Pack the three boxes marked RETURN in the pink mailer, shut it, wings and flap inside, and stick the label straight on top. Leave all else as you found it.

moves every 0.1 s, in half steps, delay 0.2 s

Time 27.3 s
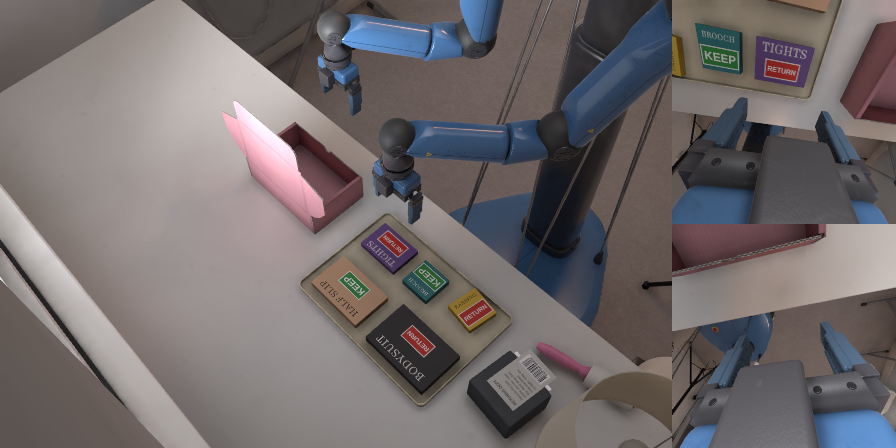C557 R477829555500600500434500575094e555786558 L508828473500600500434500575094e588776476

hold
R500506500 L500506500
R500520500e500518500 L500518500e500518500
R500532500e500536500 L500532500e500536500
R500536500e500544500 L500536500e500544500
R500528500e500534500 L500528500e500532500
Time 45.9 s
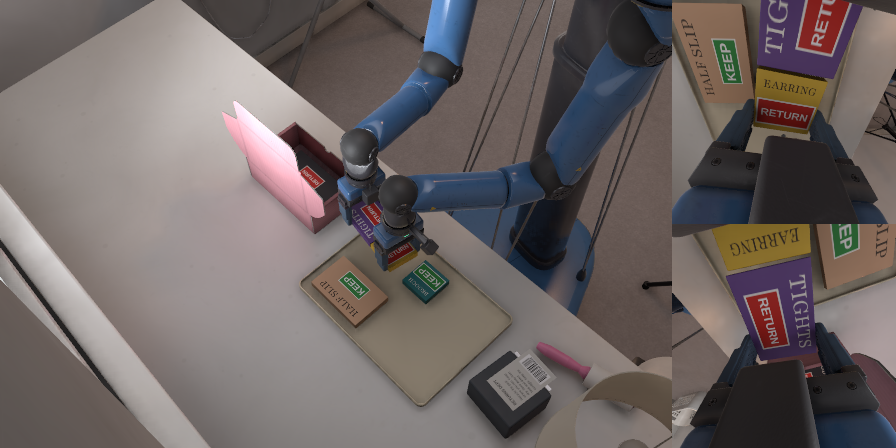C557 R489838478500600501415500447078e534792544 L508838448500600501584500554074e585792467

B486459518
B485456521
B484454522
B484453522
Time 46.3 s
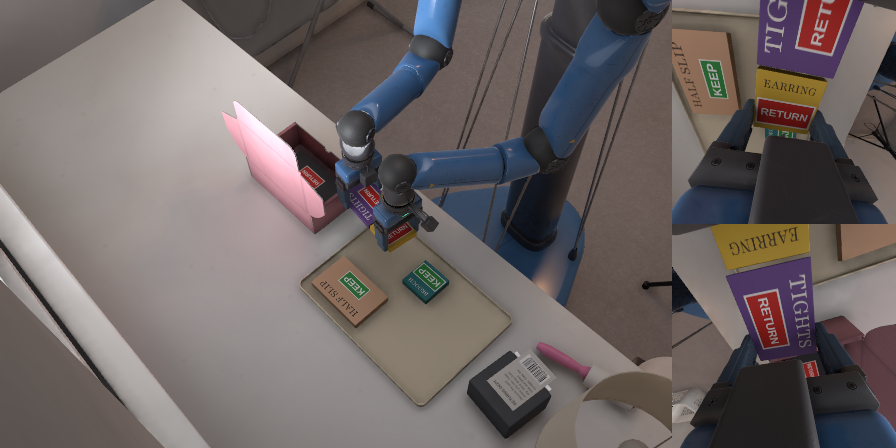C557 R487837492500600500419500442078e529792559 L507838463500600500581500558074e583792485

B484454521
B485457520
B486461519
B488466516
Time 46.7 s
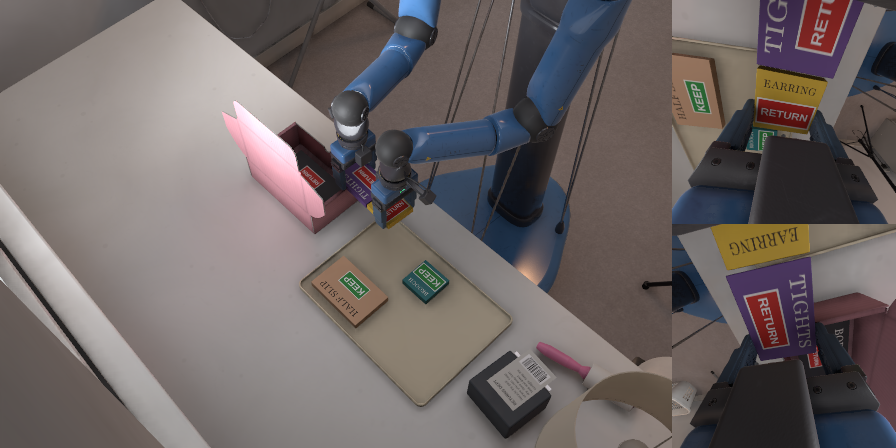C557 R484837506500600500423500437078e521792575 L506838478500600500577500564074e581792505

B490472513
B493480509
B496489506
R502500496
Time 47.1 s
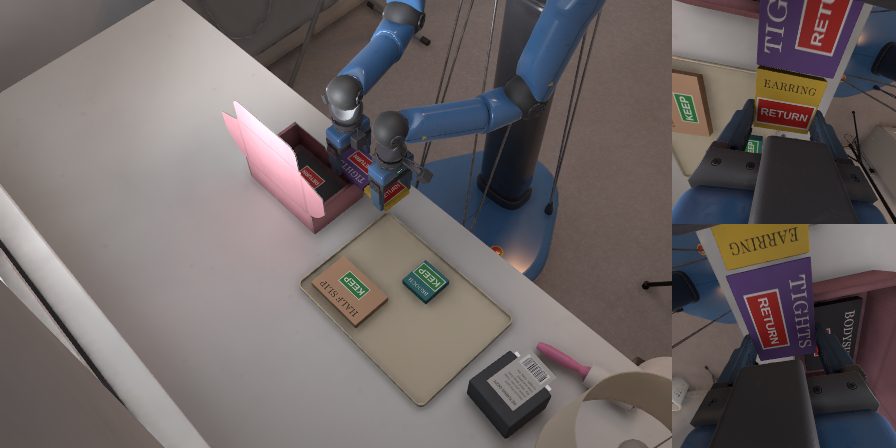C557 R482837515500600500425500434078e516792585 L505838488500600500574500567074e578792518

hold
hold
hold
hold
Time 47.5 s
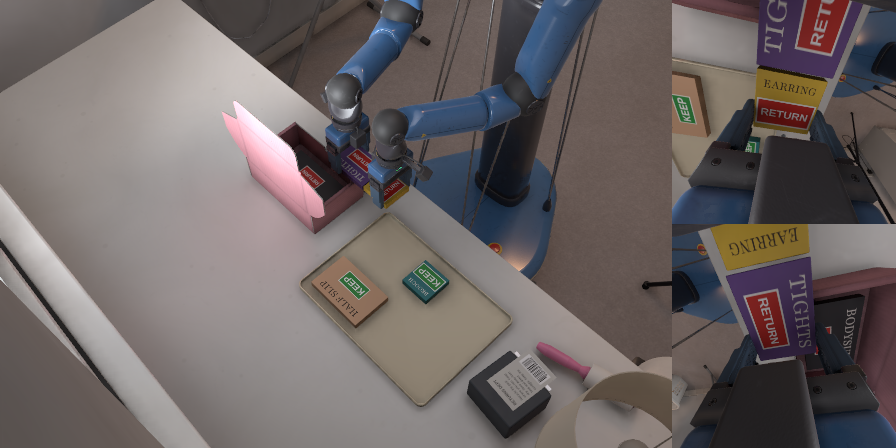C557 R482838514500600500425500433078e516792586 L505838488500600500574500567074e578792518

L498498504
hold
hold
hold
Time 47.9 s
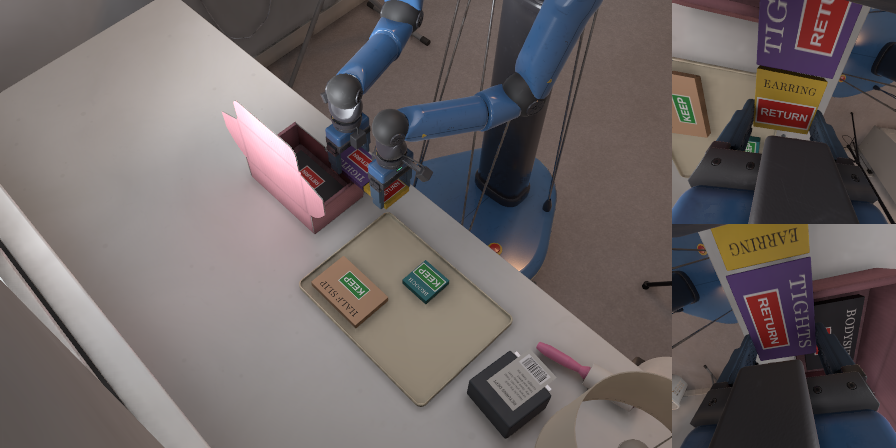C557 R482838515500600500425500433078e516792586 L505838488500600500574500567074e578792518

R474500508 L474500506
R447500517 L445500515
R427502522 L425500523
R417502525 L417502525500502500500
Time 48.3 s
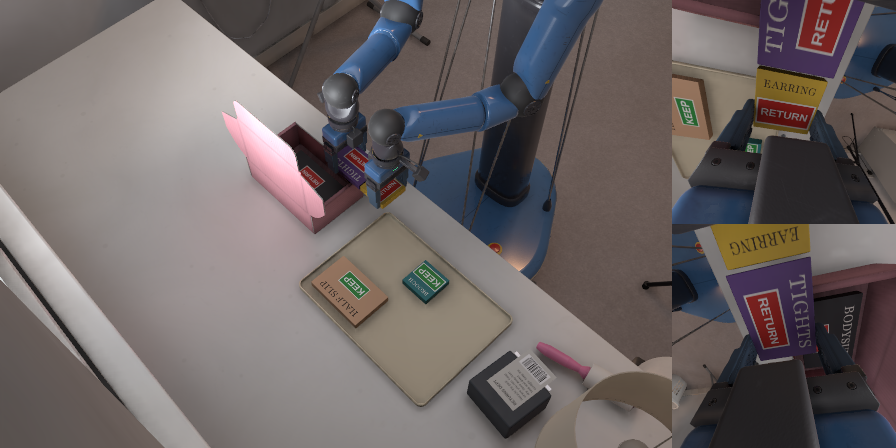C557 R476838516500600500425500433078e514791585 L500838489500600500574500567074e573790517

R413502525500502500500 L415502525
R415502523 L415502525
R417500523 L415500525
R419500525 L417502523
